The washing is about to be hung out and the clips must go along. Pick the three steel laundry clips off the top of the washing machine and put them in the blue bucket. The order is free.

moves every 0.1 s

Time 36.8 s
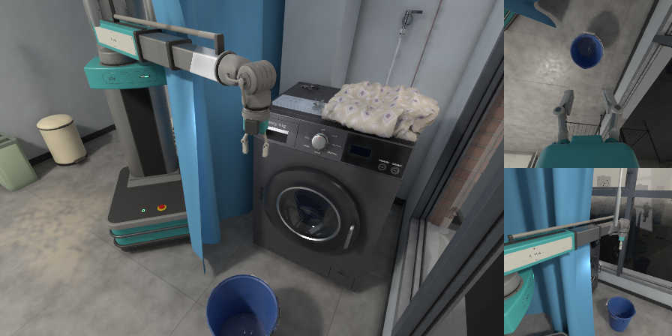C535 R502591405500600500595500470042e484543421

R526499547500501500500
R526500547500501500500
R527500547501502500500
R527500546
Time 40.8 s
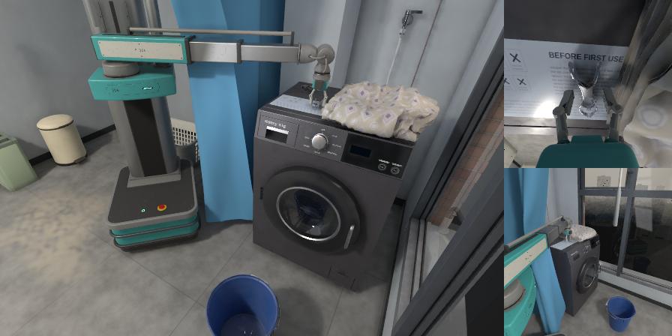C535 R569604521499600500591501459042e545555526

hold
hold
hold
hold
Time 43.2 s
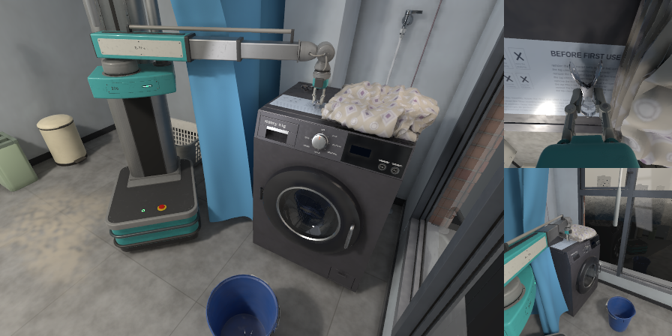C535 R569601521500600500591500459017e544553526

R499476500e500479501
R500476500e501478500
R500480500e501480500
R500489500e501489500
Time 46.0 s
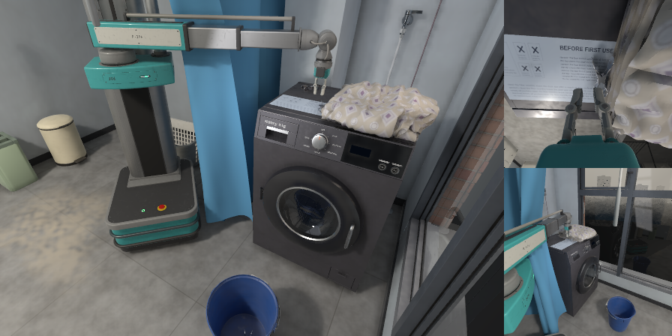C535 R569592521500600500591500459016e544543526

hold
hold
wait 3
R502500502500497500505
R505500505500493500500
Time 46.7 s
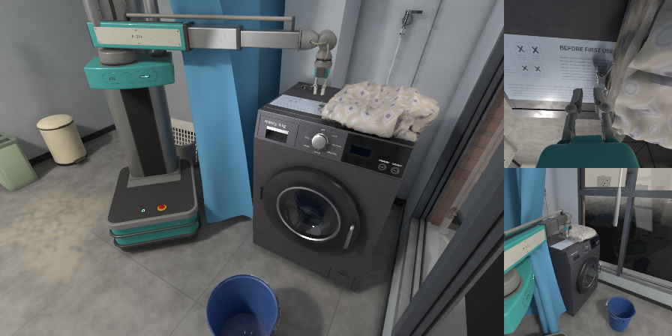C535 R569592521500600500592500460017e545543526

R507500508500489500500
R509500510500486500500
R508500509500487500500
R506500507500490500500
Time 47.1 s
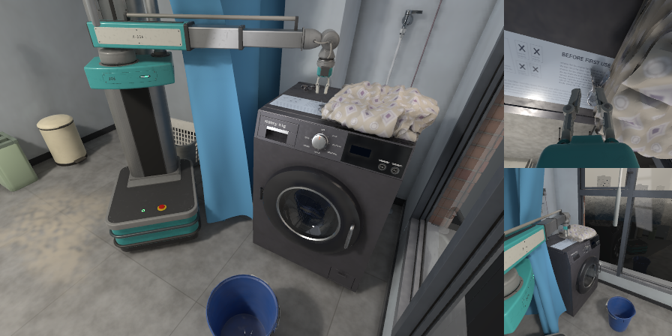C535 R573592525500600500598500478021e548543529

R504500504500494500500
R502500502500497500500
R501500501
hold
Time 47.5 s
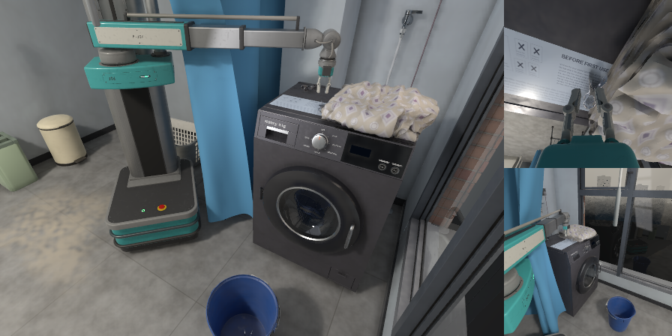C535 R574592526500600500599500484021e549543530

hold
hold
hold
hold
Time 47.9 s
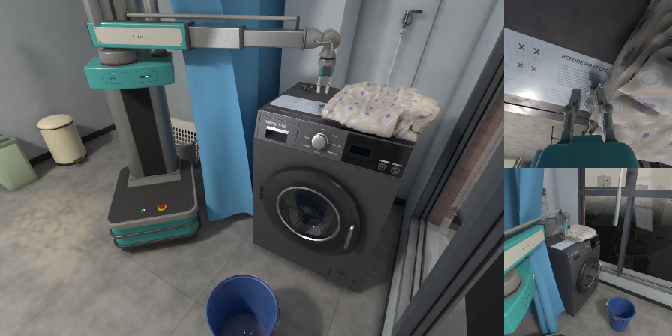C535 R574592526500600500599500484021e549543530

hold
hold
hold
hold
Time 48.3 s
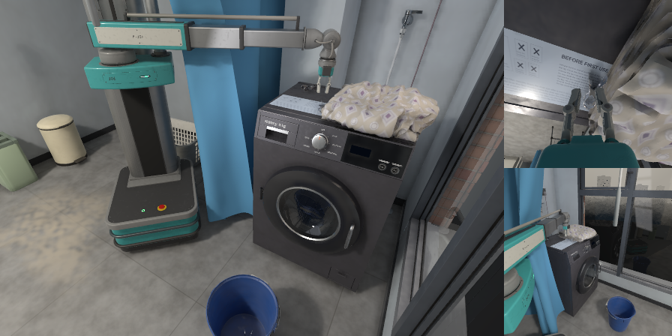C535 R574592526500600500599500484021e549543530

hold
hold
hold
hold
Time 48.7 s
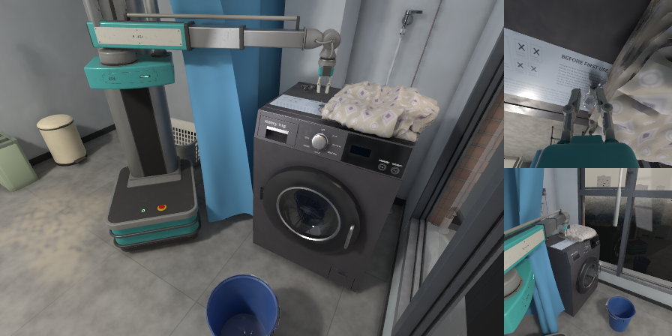C535 R574592526500600500599500484021e549543530

hold
hold
hold
hold
hold
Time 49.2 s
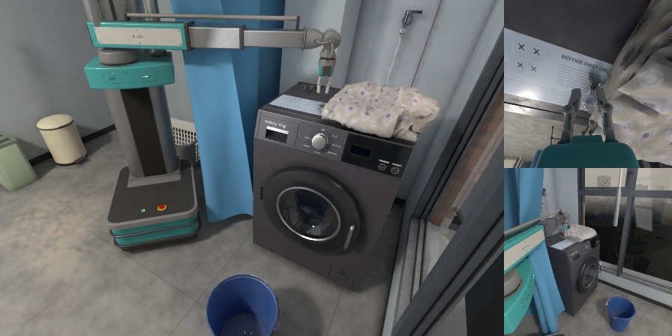C535 R574592526500600500599500484021e549543530

hold
hold
hold
hold
R500504500e500504500
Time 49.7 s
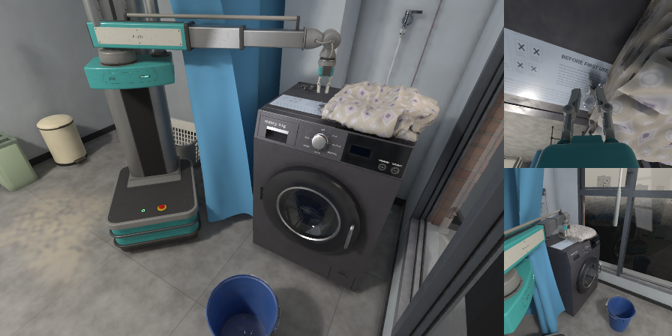C535 R574592526500600500599500484021e549543530

R500512500e500512500
R500520500e500519500
R500524500e500522500
R500523500e500522500
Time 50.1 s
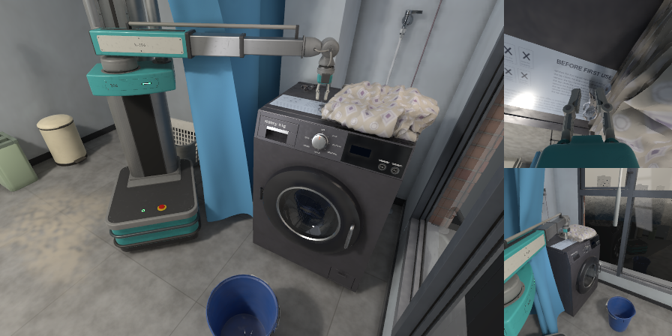C535 R574600526500600500599500484021e549550530

R500518500e500519500
R500510500e500510500
hold
hold
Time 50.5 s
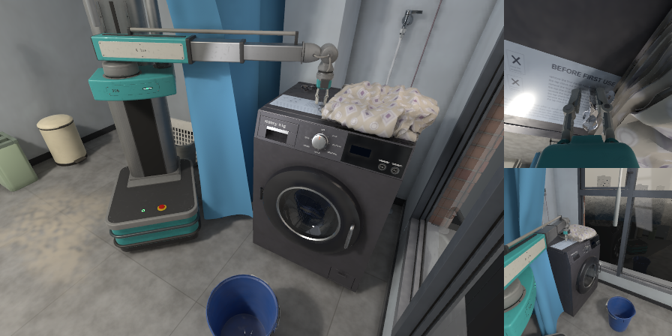C535 R574604526500600500599500484021e549555530

hold
hold
hold
hold
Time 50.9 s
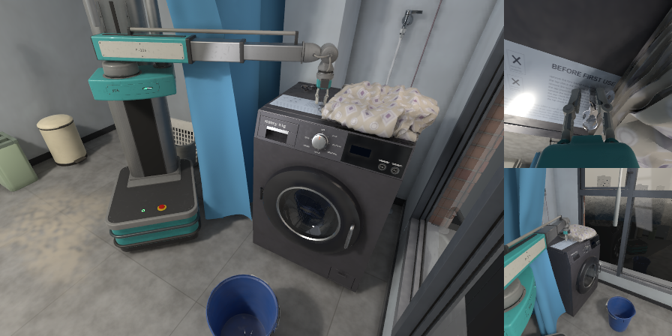C535 R574604526500600500599500484021e549555530

hold
hold
R500499500500500500479
hold
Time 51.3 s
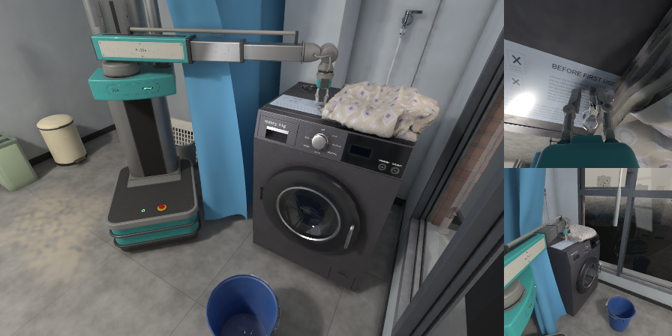C535 R574604526500600500599500484020e549555530

hold
hold
hold
hold
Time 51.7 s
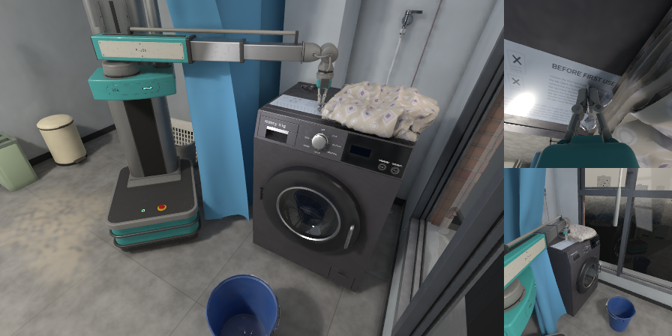C535 R574604526500600500599500484002e549555530

hold
hold
hold
hold
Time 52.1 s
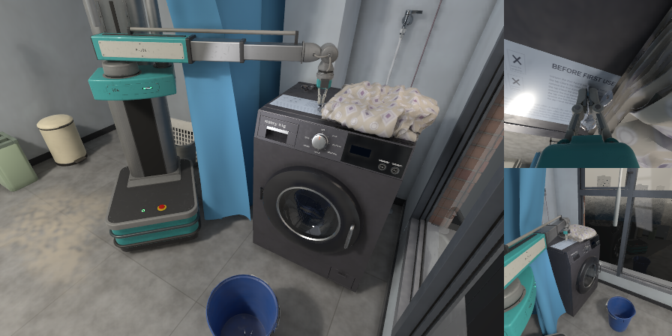C535 R574604526500600500599500484001e549555530

hold
R500499500
R500493500e500493501
R500484500e500485501
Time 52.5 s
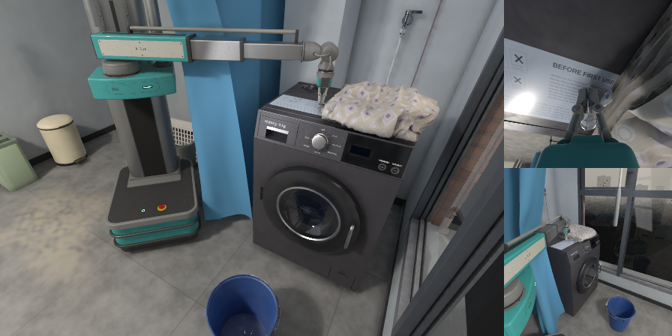C535 R574603526500600500599500484001e549554530

R500477500e500479501
R500475500e500478501
R500478500e500478500
R499484500e500484500
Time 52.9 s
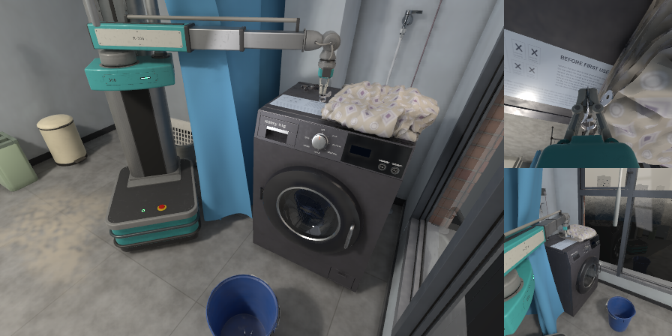C535 R574592526500600500599500484001e549544530

hold
hold
hold
hold
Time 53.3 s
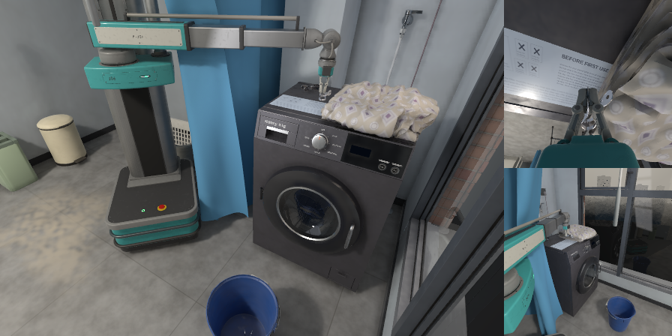C535 R574592526500600500599500484001e549543530

hold
hold
R490499494500501500500
R478499486500503500500
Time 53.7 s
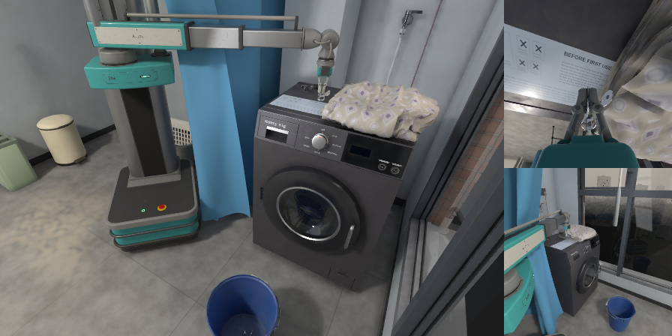C535 R571591525500600500598500483001e548543530

R467499478500505500500
R461500473500507500500
R461500468500507500500
R464500463499507501500
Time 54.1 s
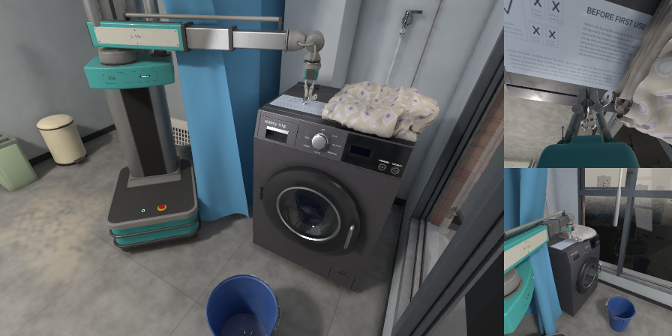C535 R554591512500600500596500473001e532543519

R468500460499507501500
R471500458500507500500
R473500456500506500500
R475500455500506500500
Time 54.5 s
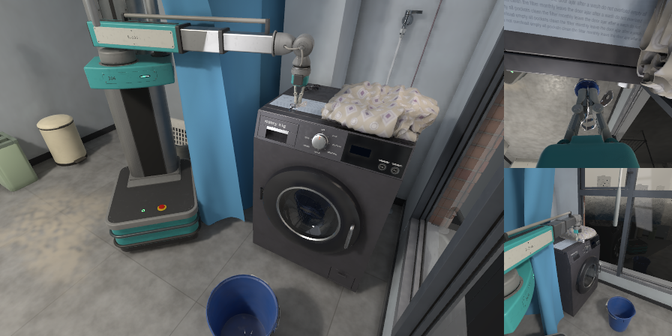C535 R542591493500600500593500463001e519543504

R476500455500507500500
R477500454499507500500
R478500454499507501500
R479500454500507501500
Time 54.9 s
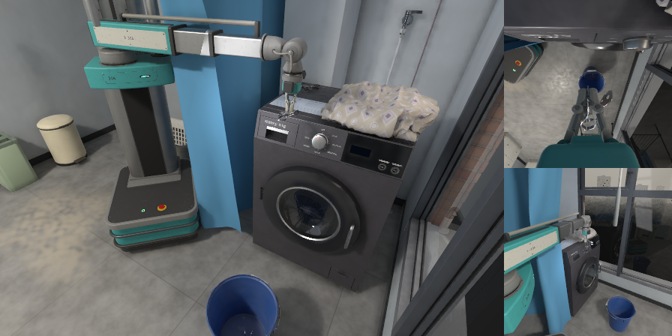C535 R531591473500600500588500453001e510543486

R479500453500507500500
R479500453499507500500
R479500453499506500500
R480500454500506500500
